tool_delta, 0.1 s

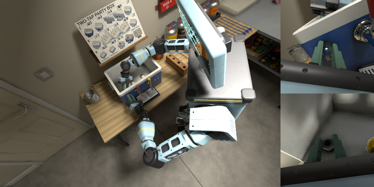R -274 919 521, -16 74 -65, 70 55 46, 26. L -237 916 470, -55 0 83, 66 62 43, 20. Base. Camera 1079, -14 87 46, 99 16 0

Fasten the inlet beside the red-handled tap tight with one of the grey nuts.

R500501502500499500474 L497499501500498553480
